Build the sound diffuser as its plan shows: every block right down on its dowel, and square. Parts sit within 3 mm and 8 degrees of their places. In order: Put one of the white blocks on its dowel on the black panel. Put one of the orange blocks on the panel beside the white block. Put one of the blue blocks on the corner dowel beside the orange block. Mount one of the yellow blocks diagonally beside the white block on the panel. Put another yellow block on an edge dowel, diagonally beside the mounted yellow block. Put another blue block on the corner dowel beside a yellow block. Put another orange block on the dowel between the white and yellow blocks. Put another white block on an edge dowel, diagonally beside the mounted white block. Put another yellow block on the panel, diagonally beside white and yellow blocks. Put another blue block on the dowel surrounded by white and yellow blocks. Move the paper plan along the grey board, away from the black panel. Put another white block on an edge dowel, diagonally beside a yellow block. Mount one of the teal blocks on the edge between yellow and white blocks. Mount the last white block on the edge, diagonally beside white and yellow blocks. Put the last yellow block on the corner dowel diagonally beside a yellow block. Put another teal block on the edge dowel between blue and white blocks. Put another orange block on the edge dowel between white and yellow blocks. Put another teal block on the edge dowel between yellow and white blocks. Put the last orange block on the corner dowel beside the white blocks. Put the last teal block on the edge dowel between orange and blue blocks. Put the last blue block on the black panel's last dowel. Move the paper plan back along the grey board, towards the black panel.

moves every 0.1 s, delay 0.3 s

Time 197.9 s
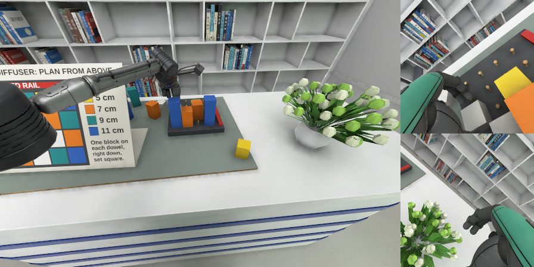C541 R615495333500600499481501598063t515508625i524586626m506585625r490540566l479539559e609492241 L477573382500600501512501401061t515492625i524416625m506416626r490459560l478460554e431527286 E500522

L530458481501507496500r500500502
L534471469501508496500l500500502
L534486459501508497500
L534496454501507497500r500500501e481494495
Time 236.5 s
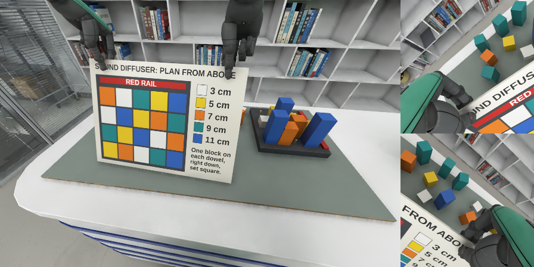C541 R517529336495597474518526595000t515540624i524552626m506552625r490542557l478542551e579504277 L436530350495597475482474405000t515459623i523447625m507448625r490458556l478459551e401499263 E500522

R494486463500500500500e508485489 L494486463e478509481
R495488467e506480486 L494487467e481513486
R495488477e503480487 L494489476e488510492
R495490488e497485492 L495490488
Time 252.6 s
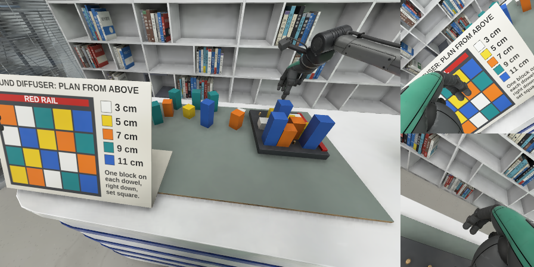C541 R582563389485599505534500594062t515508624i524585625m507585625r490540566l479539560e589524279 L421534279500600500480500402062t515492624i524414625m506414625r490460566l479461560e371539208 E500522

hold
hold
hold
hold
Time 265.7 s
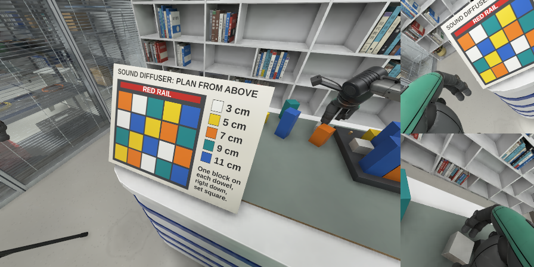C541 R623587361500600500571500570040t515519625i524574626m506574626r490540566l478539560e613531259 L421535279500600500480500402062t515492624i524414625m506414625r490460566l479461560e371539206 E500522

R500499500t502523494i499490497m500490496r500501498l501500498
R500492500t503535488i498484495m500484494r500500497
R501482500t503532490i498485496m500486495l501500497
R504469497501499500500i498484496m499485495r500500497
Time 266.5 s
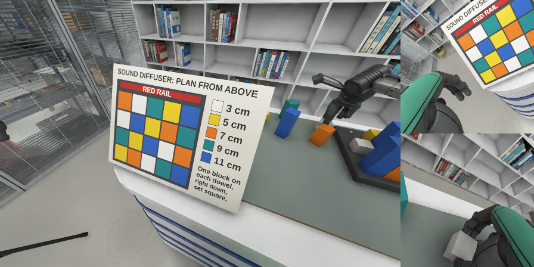C541 R624580360500600500570500571034t515522624i523571625m506571625r490540562l479539556e614528257 L421535279500600500480500402062t515492624i524414625m506414625r490460566l479461560e371539206 E500522

R543480476500487500500t501517496i499491498m500491497l500500498
R546488475500486500500t501515497i499492498m500492498r500501498l500501498
R545493475500486500500t501514497m500493498
R541498477500487500500t501515497m500492498r499501499l500501499
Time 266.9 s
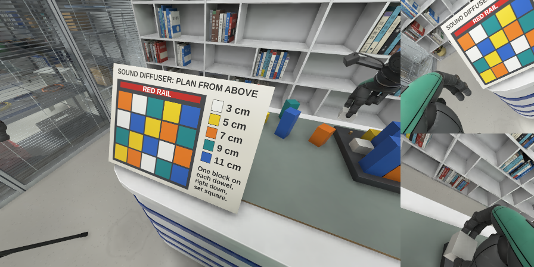C541 R636566354500600500560500580035t515522624i524571625m506571625r490540558l479539553e619526248 L421535279500600500480500402062t515492624i524414625m506414625r490460566l479461560e371539206 E500522

R535501480500489500500t501517496r499501499l500501499
R525505486500492500500t501519495i499491498m500491497
R516507492500495500500t502520495i499490498r500501499l500501499
R508506496m499490497
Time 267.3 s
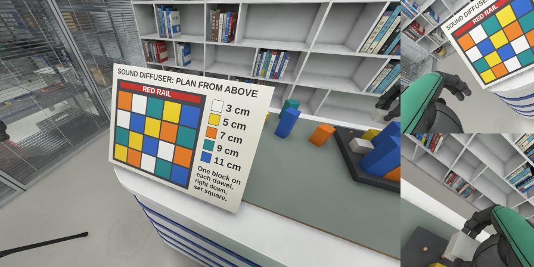C541 R655564343500600500543500590035t515521624i523571625m506571625r490542557l478541552e623528241 L421535279500600500480500402062t515492624i524414625m506414625r490460566l479461560e371539207 E500522

R502503498500499500500t502521495r500501499
hold
hold
R500499500
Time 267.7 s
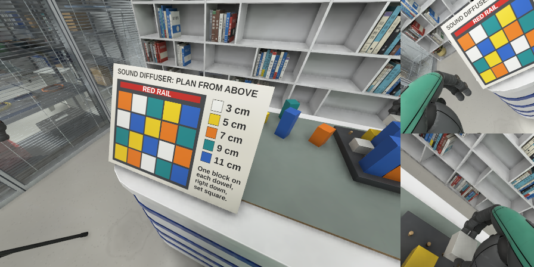C541 R659566340500600500539500592035t515521624i524571625m506571625r490542556l478542551e623529239 L421535279500600500480500402062t515492624i524414625m506414625r490460566l479461560e371539206 E500522

R500500501501500499500
R500502501
R500508500501500499500
R500516500
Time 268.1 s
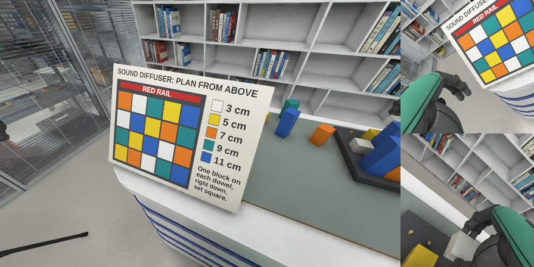C541 R659566341501600500538500592035t515521624i523571625m506571625r490543556l478542551e623529239 L421535279500600500480500402062t515492624i524414625m506414625r490460566l479461560e371539206 E500522

R500522500
R500523500
R500520500
R500516500
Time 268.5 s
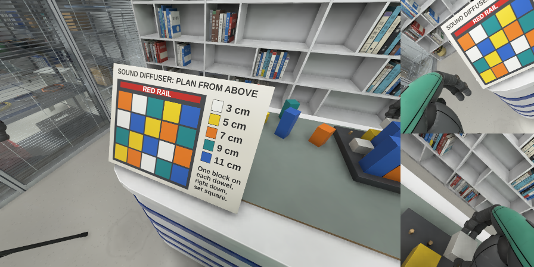C541 R659572341502600501538499592035t515521624i523571625m506571625r490543556l478542551e624530238 L421535279500600500480500402062t515492624i524414625m506414625r490460566l479461560e371539207 E500522

R500513500
R500512499t501520495m500490497
R500509499
R499504500
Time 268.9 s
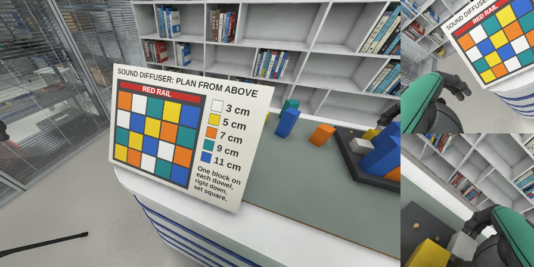C541 R659579341502600501538499592035t515521624i523571625m506571625r490543556l478542551e624532238 L421535279500600500480500402062t515492624i524414625m506414625r490460566l479461560e371539207 E500522

hold
hold
R500500500
hold
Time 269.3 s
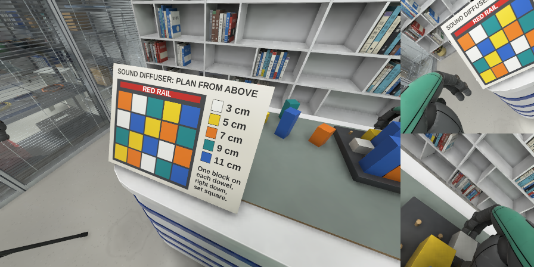C541 R659581341502600501538498592035t514521624i523571625m506571625r490543556l478542551e624533238 L421535279500600500480500402062t515492624i524414625m506414625r490460566l479461560e371539207 E500522

hold
R500499500t501510498i500495499m500495498
R500498500t501500500i500499500m500499500
Rt500499500i500501500m500501500
Rt500499500i500502500m500502500
Rt500499500i500503500m500503500
R500497500t500498500i500503500m500503500
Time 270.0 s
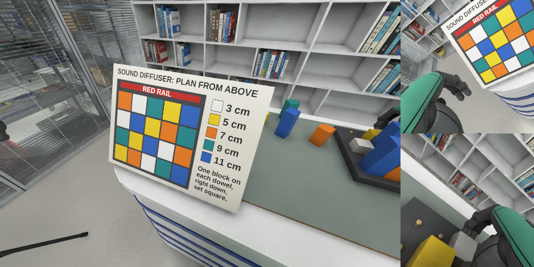C541 R659581341502600501538498592038t515519624i524572625m506572625r490543556l478542551e624533238 L421535279500600500480500402062t515492624i524414625m506414625r490460566l479461560e371539206 E500522

R500489500t500492500i500508500m500508500r500499504l500499503
R499479500500499500500t500490500i500511500m500511500e500492500
R495465502500498500500r500498507l501498506
R488455507500496500500r500499504l500499504
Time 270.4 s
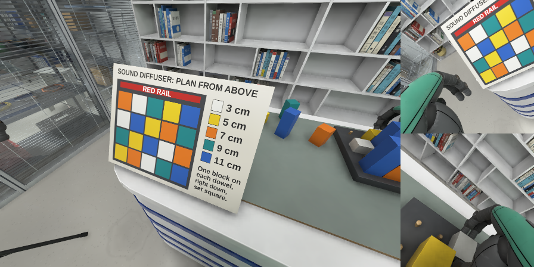C541 R659580341502600501538498592042t515518624i524575625m506575626r490543556l478542551e624532238 L421535279500600500480500402062t515492624i524414625m506414625r490460566l479461560e371539206 E500522

R476456514500492500500l500500503
R464464521500488500500r500500502l500500502
R455478526499485500500r500499503
R451489528499484500500r500500502
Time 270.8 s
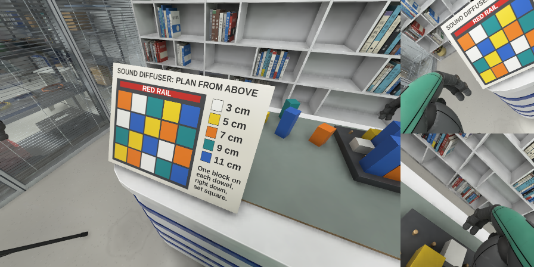C541 R656566343502600501535498594061t514509624i524585625m506585625r490541562l478540557e623528240 L421534279500600500480500402062t515492624i524414625m506414625r490460566l479461560e371539207 E500522

R448497528499483501500r500500502l501500501
R448499527500483501500e486494523
R447499525500483501500
R446499523500483500500l500499501
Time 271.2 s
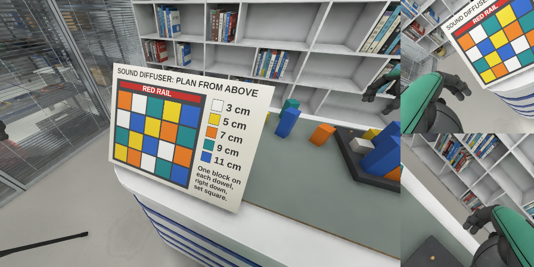C541 R638558353502600501514499599062t514508624i524585625m506585625r490540565l478540558e618525250 L421534279500600500480500402062t515492624i524414625m506414625r490460566l479461560e371539207 E500522

R445501521500483500500
R444500520500483500500
R444500518500483500500e482499520
R443499516500483501500e480497520
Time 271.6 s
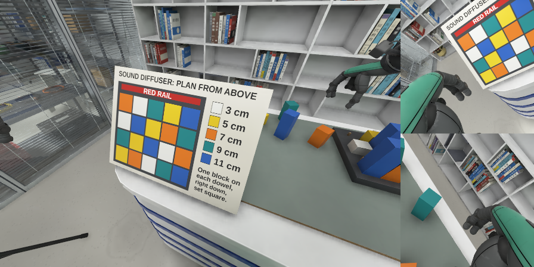C541 R614559365501600500487500599062t514508624i524585625m506585625r490540566l479539560e612525260 L421536280500600500480500402062t515492624i524414625m506414625r490460566l479461560e371540206 E500522

R443501514500483501500e479498520
R443502512500484501500
R445512511500484500500
R449521510500485500500
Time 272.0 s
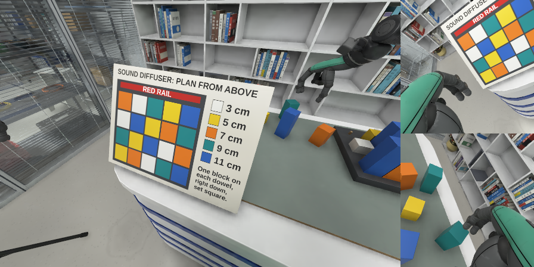C541 R594558371501600500467500594062t514508624i524585625m506585625r490540566l478539560e604523268 L421534279500600500480500402062t515492624i524414625m506414625r490460566l479461560e371539206 E500522

R461532508500489500500
R474537505500493501500
R487534503500496501500
R494525501
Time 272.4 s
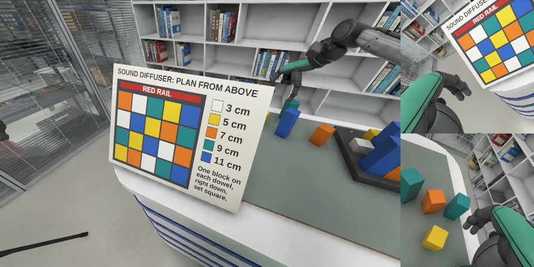C541 R572564376501600500447500585062t514508624i524585625m506585625r490540566l478539560e595527275 L421534279500600500480500402062t515492624i524414625m506414625r490460566l479461560e371539207 E500522

R499513500
R500505499
hold
hold
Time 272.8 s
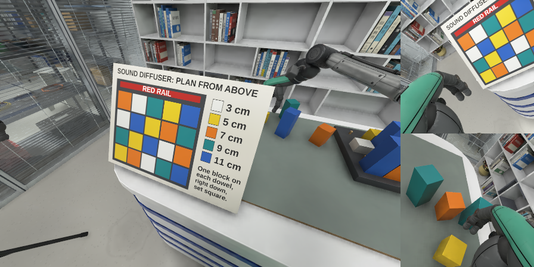C541 R567576377500600500443500582062t514508624i524585625m506585625r490540566l478539560e594532276 L421534279500600500480500402062t515492624i524414625m506414625r490460566l479461560e371539206 E500522

R501506500t501506500i500495500m500494500e500499501
R501512500500499500500t501512500i500489500m500489500
R501515500t500512500i500488500m500488500
R500513500t500506500i500493500m500493500
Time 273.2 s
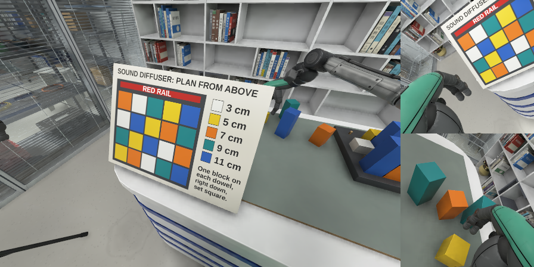C541 R567577377500600500443500582060t515509624i524584625m506584626r490540566l478539560e594532276 L421534279500600500480500402062t515492624i524414625m506414625r490460566l479461560e371539207 E500522

R500508499t500509498i499495499m500495498r500500499l501501499
Rt502524494i499489497m500488496r500500497l501500497
Rt504538486i498481495m500482493l501500497
R500497500t504539485i498480495m499481493r500500497l501500497
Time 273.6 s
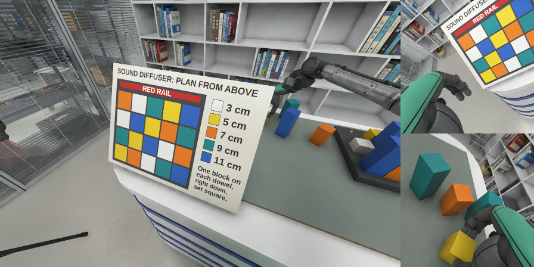C541 R567583377500600500443500582038t515521624i524573625m506573625r490540566l479539560e594534276 L421534279500600500480500402062t515492624i524414625m506414625r490460566l479461560e371539206 E500522

R500489500t504539484i498479494m499479492r500500497l501500497
R501478500501501500500t504537486m499480493
R504463499501502500500t503533488i498481495m500482494r500500497l500500498
R510452498500504500500t502528491i499485497m500485496r500500497l500500498
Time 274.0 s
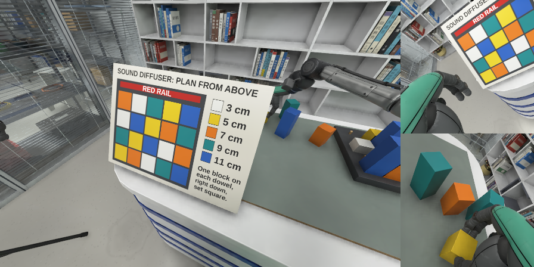C541 R567580377500600500443500582034t515523624i523572625m506572624r490540561l479539555e594534276 L421534279500600500480500402062t515492624i524414625m506414625r490460566l479461560e371539206 E500522

R520448496500508500500t502523494i499488498m500489497l500500498e506476494
R531454494500512500500t501518495i499491498m500491497r500501498l500501498e511477490
R542467491500515500500t501514497i499493498m500492498
R550480489499518500500t500511498i499494499m500494498r500501498
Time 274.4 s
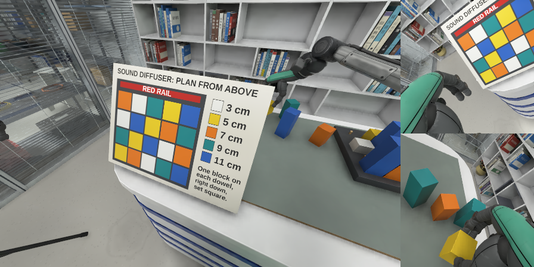C541 R571565376500600501448499585034t515523624i524572625m506572625r490540559l479539553e596527275 L421534279500600500480500402062t515492624i524414625m506414625r490460566l479461560e371539206 E500522

R554492489499520499500t501512498r499501499l500501499
R555498488500520499500t501517496i499492498m499492497
R554502486500520499500t502521495i499490498m499490497r499502499l500501499
R554502484500520500500e520500477
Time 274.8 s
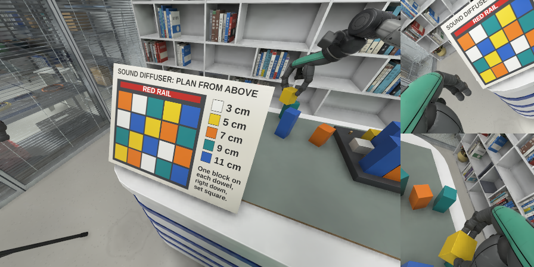C541 R590555372500600500469500595035t515521624i523572625m507572625r490541557l479540552e603523268 L421535279500600500480500402062t515492624i524414625m506414625r490460566l479461560e371539206 E500522

R553503482500520500500t502523494i499489498m500489497e519499476
R552504480500520500500e518501476
R550505477500521499500e517502476
R548505474500520499500t502522495i499490498m500490497
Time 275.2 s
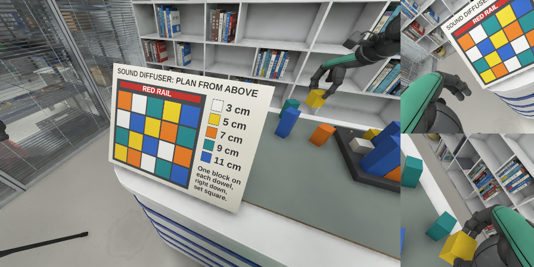C541 R612556365500600500497500600035t515522624i523572625m506572625r490543556l478541551e612522259 L421534279500600500480500402062t515492624i524414625m506414625r490460566l479461560e371539207 E500522

R543505472500519499500t501521495
R537508473500517500500
R528506480500513500500t501518495i500491498m499491497
R520505486500509500500t501517496i500492498m499492498
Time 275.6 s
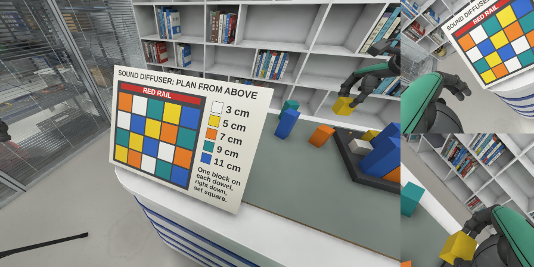C541 R631560356501600501525499597035t515522624i523572625m506572625r490543556l478541551e618525250 L421535280500600500480500402062t515492624i524414625m506414625r490460566l479461560e371540207 E500522

R510502493t501516496
R504500497t501517496
hold
R500500500t502519495m500491497
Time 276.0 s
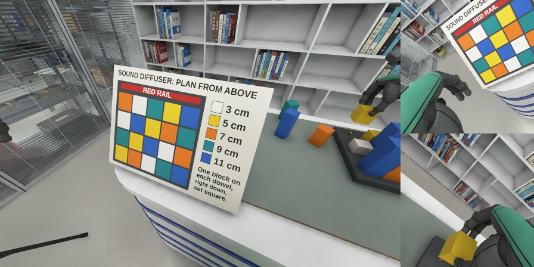C541 R640562349501600501538499592035t515522624i524572625m506572625r490543556l478541551e621527244 L421535280500600500480500402062t515492624i524414625m506414625r490460566l479461560e371540206 E500522

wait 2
R500502500499500500500t501520495i499490498m500490497
R500506500498500500500
R500513500
R500518500m499490497
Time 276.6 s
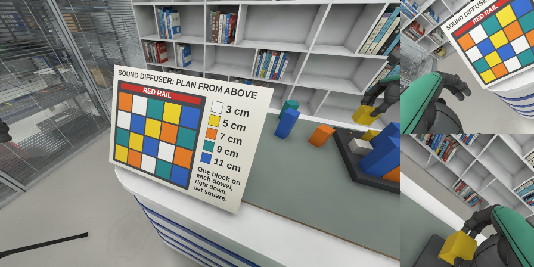C541 R640562349501600501538499593035t515522624i524572625m506572625r490543556l478541551e621527244 L421535280500600500480500402062t515492624i524414625m506414625r490460566l479461560e371540206 E500522

R500522499
R500522499
R500519500
R500514500
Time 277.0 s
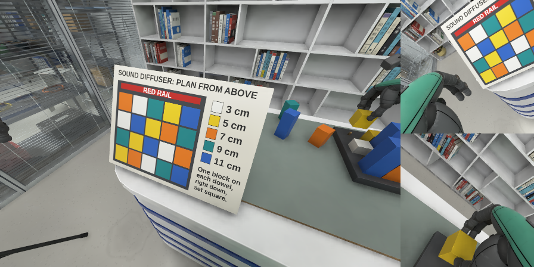C541 R640567349501600499538501593035t515522624i524572625m506572625r490543556l478541551e621528244 L421535280500600500480500402062t515492624i524414625m506414625r490460566l479461560e371540206 E500522

R500512500
R500511500
R500507500
Rt502519495i499491498
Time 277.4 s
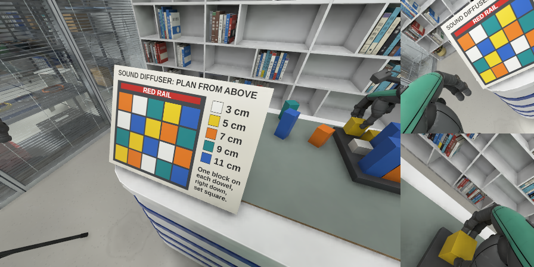C541 R640575349501600499538501593035t515522624i524572625m506572625r490543556l478541551e622530243 L421535280500600500480500402062t515492624i524414625m506414625r490460566l479461560e371540206 E500522

hold
hold
R500500500t501510498i499495499m500495499
R500499500t500501500i501500500m500500501
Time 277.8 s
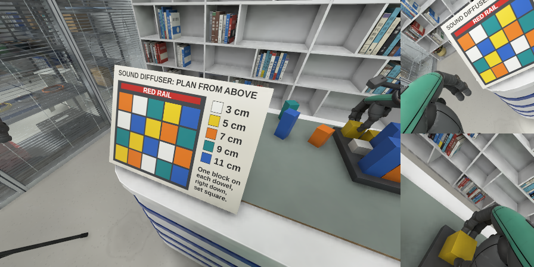C541 R640577349501600499538501593038t515520624i524573625m506573626r490543556l478541551e622530243 L421535280500600500480500402062t515492624i524414625m506414625r490460566l479461560e371540206 E500522

Rt500499500i500501500m500501500
Rt500499500i500502500m500502500
Rt500498500i500502500m500502499
R500498500t500498500i500503500m500503500
R500491500t500492500i500508500m500508500r500500503l500500502
R497485502t500489500i500510500m500511500r500499504l500499503
R484483511500496500500r500498507l501498506e495491511
R470486522500492501500l500499504
R460488530500489500500r500501503l500500503
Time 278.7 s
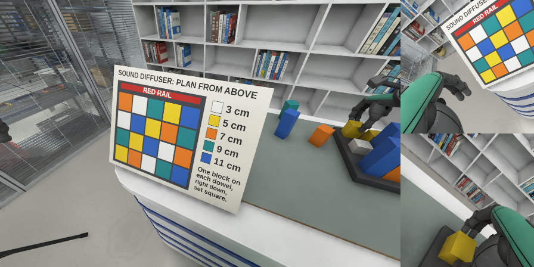C541 R640575349501600499538501593049t515515624i524579625m506579626r490543557l478541552e622530244 L421535280500600500480500402062t515492624i524414625m506414625r490460566l479461560e371540206 E500522

R457491532500488500500r500500502l500500502
R455491532500487500500r500500502
R455491532501487501500r500499503
R455492533501488500500r500499501l501500501e474494531
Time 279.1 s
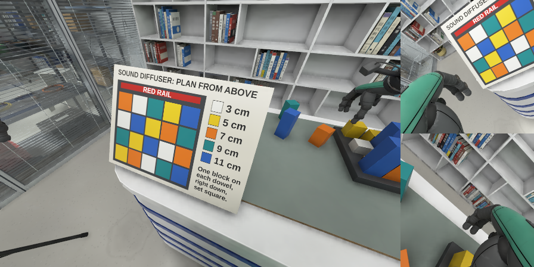C541 R628569358500600499527501596062t515508624i524585625m506586625r490541563l478540557e616527253 L421535279500600500480500402062t515492624i524414625m506414625r490460566l479461560e371540206 E500522

R456492533501488500500r500499501
R459494530501489500500l501500501
R464498525501490500500
R476504517501493500500
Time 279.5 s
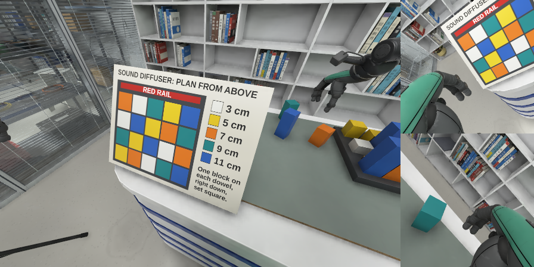C541 R610566372500600499510501600062t515508624i524585625m506586625r490540566l478540558e606524266 L421535279500600500480500402062t515492624i524414625m506414625r490460566l479461560e371540207 E500522

R487508510501496500500
R496507504
hold
R500499500
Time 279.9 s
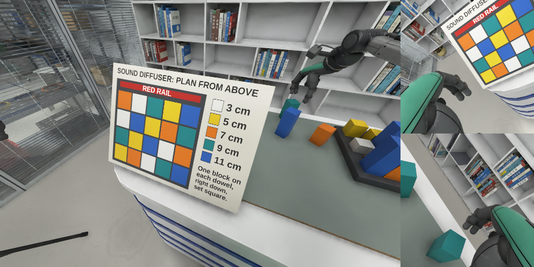C541 R598565381500600500498500600063t515508624i524585625m506586625r490540566l479539559e597525274 L421534279500600500480500402062t515492624i524414625m506414625r490460566l479461560e371539207 E500522

hold
hold
R500506500t500506500i499494500m500494500
R500512500t500512500i499488500m500489500
R501515499t500512500i500488500m500488500
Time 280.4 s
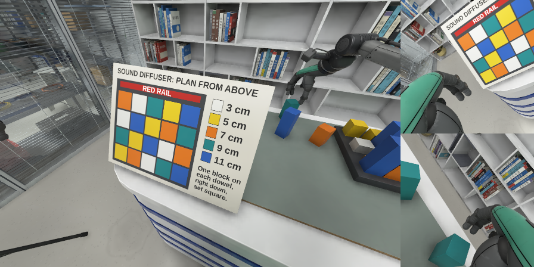C541 R597567381500600500497500600062t515508624i524585625m506586625r490540566l479539559e597526274 L421534279500600500480500402062t515492624i524414625m506414625r490460566l479461560e371539207 E500522

R501512499t500511500i500495500m500490500
R500507499t500503500
Rt500498500i500499500m500499500
Rt501513497i499491498m500492497r500501498l500500499
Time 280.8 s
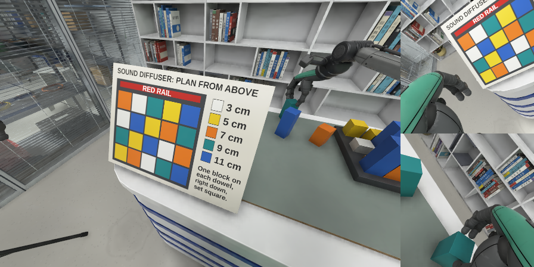C541 R597572381500600500497500600038t515520624i524574625m506573626r490540566l479539559e598528273 L421534279500600500480500402062t515492624i524414625m506414625r490460566l479461560e371539206 E500522

R500499500t503530491i498484496m500485494r500500497l500500497
R501490499500499501500t504540485i498480494m499481492
R502479496500498501500t504537486i498482495m499482493r500500497
R507467486500492500500t504535487i498481495r500500497l501501498
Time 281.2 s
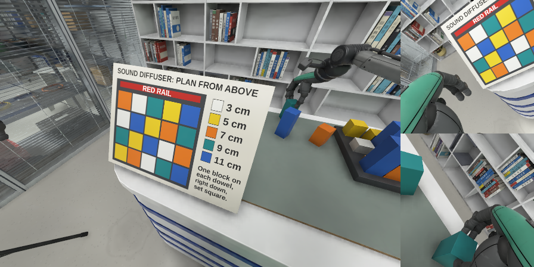C541 R597572381500600500497500600034t515522624i523571625m506571625r490540564l479540557e598528273 L421534279500600500480500402062t515492624i524414625m506414625r490460566l479461560e371539206 E500522

R512462475500486499500t503532489i499482495m500483494l501501498e520487481
R518464466500482500500t502528492i499484497m500485496r500500497l501501498e525488476
R519470462500481500500t502523493i499487497m500488496l500500498
R520476461499480501500t501519495i499489498m499490497r500501497l500500498
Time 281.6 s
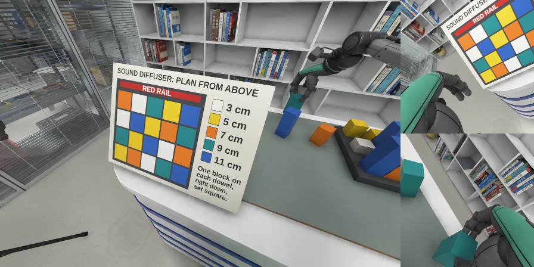C541 R599561376500600500487500599034t515522624i523571625m506571625r490540561l479540555e602525270 L421534279500600500480500402062t515492624i524414625m506414625r490460566l479461560e371539206 E500522

R519480461499479500500t501513497i499492498m499492497r500501497l500500498
R519481462499479501500t501510498i499493498m500494498l500501498
R519482462500479501500i499494499r500501498
R520484461500479501500t501514498i499493499m500493499
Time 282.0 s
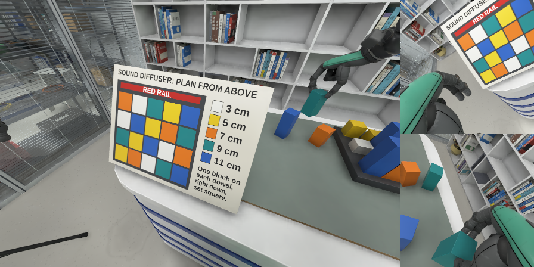C541 R608551360501600501458500591035t515521624i524571625m506571625r490541558l479541552e611524260 L421535279500600500480500402062t515492624i524414625m506414625r490460566l479461560e371540206 E500522

R520485461500479500500t502521495i499490498m499490497r500502499
R519485461499479500500t502524494i499489497m499489496
R519485461499479500500i499488497m500488496e507494488
R519485461499479500500t502522495i499489498m500489497
